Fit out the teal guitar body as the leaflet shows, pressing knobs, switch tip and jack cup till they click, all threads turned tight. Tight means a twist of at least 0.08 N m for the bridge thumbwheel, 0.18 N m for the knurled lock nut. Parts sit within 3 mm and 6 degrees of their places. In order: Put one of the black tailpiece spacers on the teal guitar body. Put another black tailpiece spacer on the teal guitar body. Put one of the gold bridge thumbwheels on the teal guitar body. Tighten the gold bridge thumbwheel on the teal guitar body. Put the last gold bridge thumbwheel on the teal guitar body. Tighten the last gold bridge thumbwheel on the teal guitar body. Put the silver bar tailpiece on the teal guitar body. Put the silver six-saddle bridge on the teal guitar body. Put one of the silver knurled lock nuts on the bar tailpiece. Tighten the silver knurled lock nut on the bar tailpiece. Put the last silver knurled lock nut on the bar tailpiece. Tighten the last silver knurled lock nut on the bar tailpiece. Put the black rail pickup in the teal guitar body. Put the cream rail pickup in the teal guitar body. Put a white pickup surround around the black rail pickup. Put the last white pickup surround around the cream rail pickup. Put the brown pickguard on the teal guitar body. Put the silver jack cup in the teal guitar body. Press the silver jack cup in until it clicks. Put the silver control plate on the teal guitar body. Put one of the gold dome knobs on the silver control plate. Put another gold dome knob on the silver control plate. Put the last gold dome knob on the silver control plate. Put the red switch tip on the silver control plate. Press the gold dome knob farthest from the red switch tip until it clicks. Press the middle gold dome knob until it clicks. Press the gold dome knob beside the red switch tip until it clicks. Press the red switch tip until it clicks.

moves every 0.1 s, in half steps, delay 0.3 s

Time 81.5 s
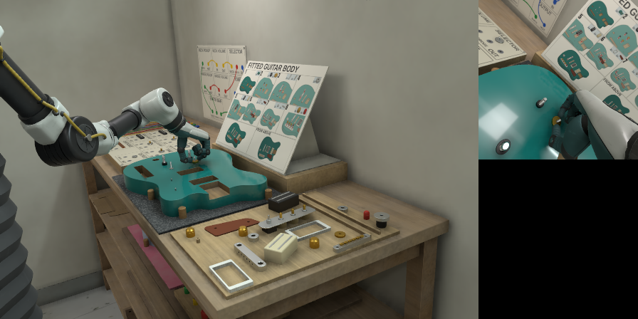C516 R465593553500600501579499561007t518531607i518562608m507544572r490542564l478541558e410548465

Rt491500500i507500500
Rt487501500i511497500
Rt488502500i510496500
Rt494504500i505495500
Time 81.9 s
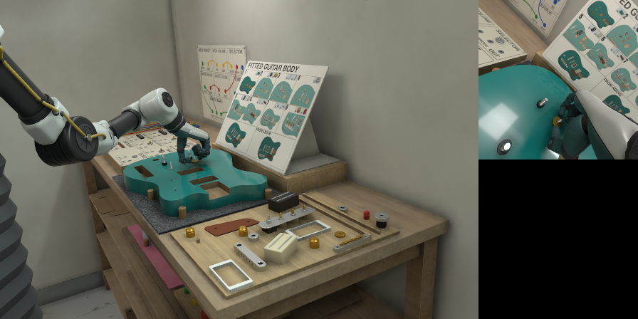C516 R464593553500600501579500561012t518528607i519567607m507544572r490542564l478541558e410548465

Rt500506499i499494499
Rt504508499i496492498
Rt505506499
Rt505504500i497496499
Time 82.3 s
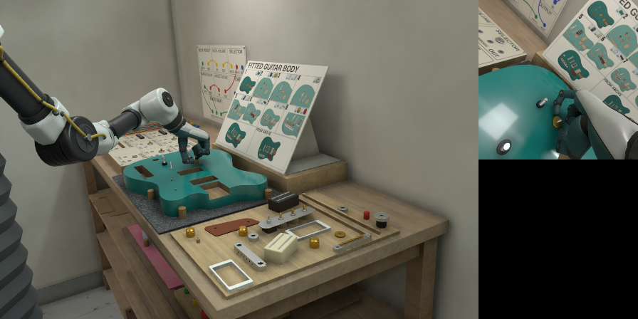C516 R464593553500600501579500561007t505531607i530562607m507544572r490542564l478541558e410548465

Ri496496498
Rt506502499i495497498
Rt507502498i495497497
Rt508503497i495496497
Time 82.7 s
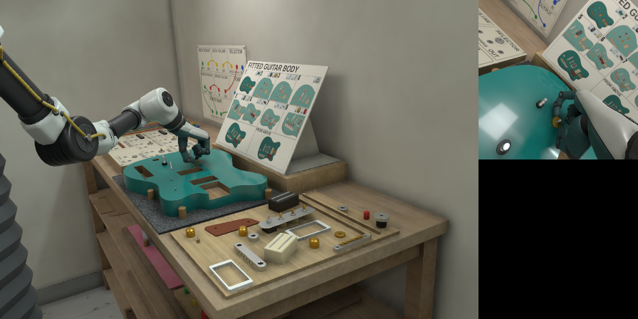C516 R464592553500600501579499561002t507534607i528559608m507544572r490542564l478541558e410548465

Rt508503497i495496497
Rt507503497i495495497
Rt505504498
Rt502498500i498500500
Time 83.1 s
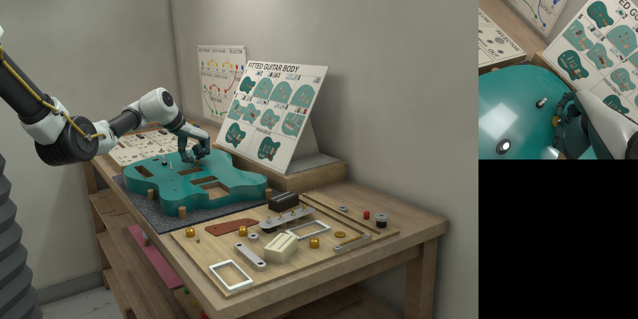C516 R464592553500600500579500561006t514532607i522562608m507544572r490542564l478541558e410548465

Rt502498500i500503500
Rt502496500i500505500
Rt499497500i501504500
Rt493498500i505502500
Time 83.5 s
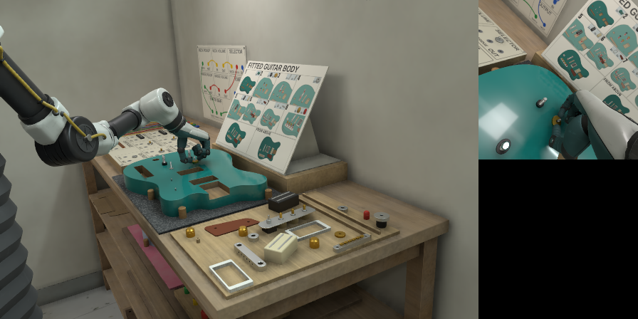C516 R464593553500600501579500561007t518531607i518562608m507544572r490542564l478541558e410548465

Rt488501500i510498500
Rt487503500i511496500
Rt492504500i507495500
Rt498505500i501494499
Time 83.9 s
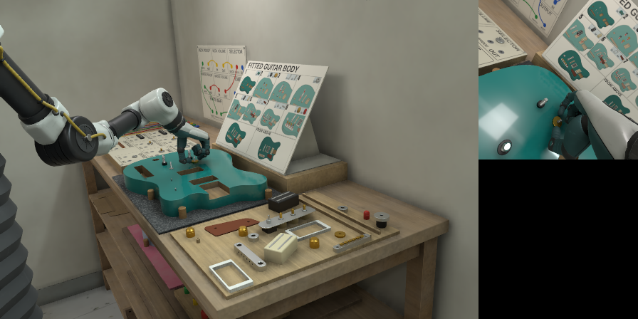C516 R464593553500600501579500561012t513528607i523566608m507544572r490542564l478541558e410548465

Rt503507499i497493498
Rt505507499i496493498
Rt505504499
Ri497497499
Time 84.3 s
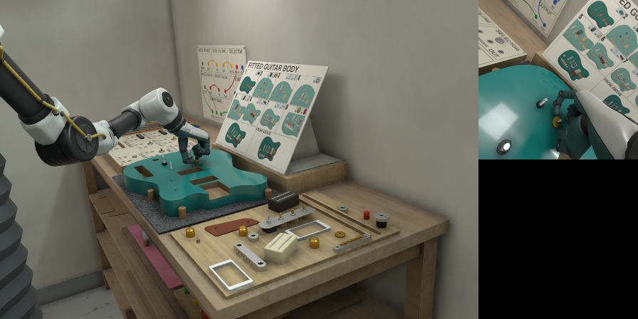C516 R464593553500600501579500561003t506534607i528559607m507544572r490542564l478541558e410548465

Rt506502498i496497498
Rt506502498i495497498
Rt507502498i495497498
Rt507503497i494497497
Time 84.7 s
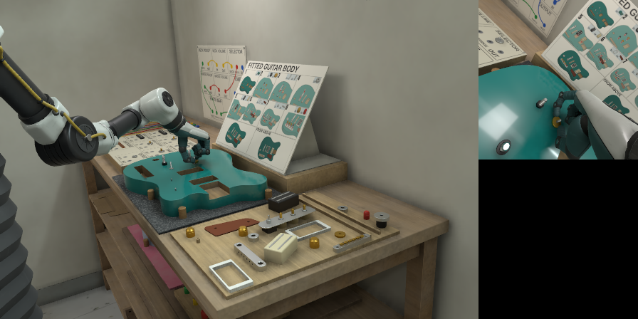C516 R464592553500600501579499561003t509534607i527559608m507544572r490542564l478541558e410548465

Rt507503497i495496497
Rt507503497
R498498499i499495498
Rt503498499i499501499
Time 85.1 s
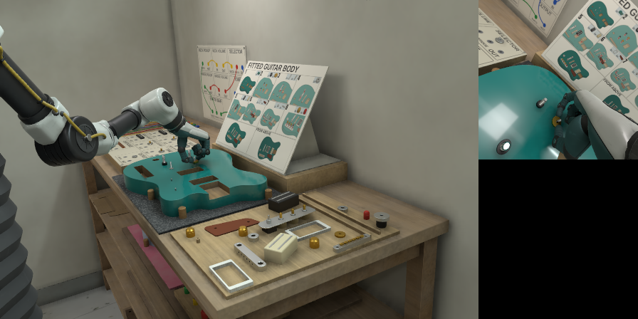C516 R464592553500600501579500561006t514532607i520563608m507544572r490542564l478541558e410548465

Rt502497499i499504499
Rt501497500
Rt496498500i503503500
Rt490500500i508500500
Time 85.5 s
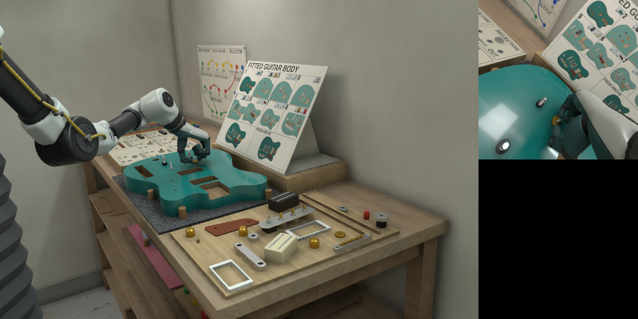C516 R465593553500600501579499561008t519531607i518563608m507544572r490542564l478541558e410548465

Rt487502500i512497500
Rt489503500i509495500
Rt495504500i504494500
Rt501506499i498493499
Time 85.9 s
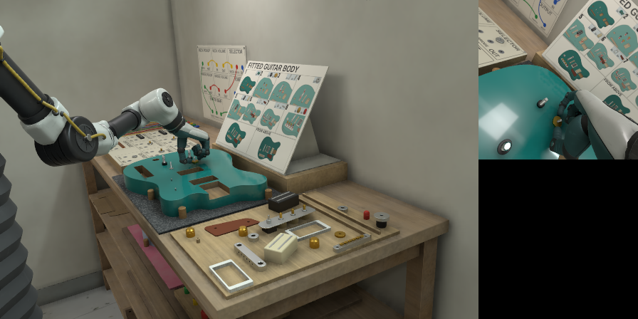C516 R464593553500600501579500561011t513529606i523566607m507544572r490542564l478541558e410548465

Rt505507499i496493498
Rt505505500
Rt505503500i497496499
Ri496497498
